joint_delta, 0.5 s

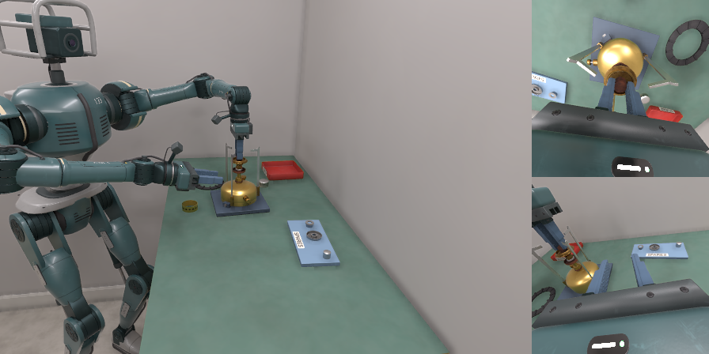R joints 88 25 -103 98 -4 -20 -86, 562 96 195, 59 78 -22, 80 -60 1, 39. L joints 110 53 -105 88 -78 91 -103, 502 314 193, 0 0 -100, -69 73 0, 20. Torso joints 410. Base. Camera 1127 -662 590, -43 82 -38, 88 48 4

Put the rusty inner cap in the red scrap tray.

L524506513482510538481480 B500500500
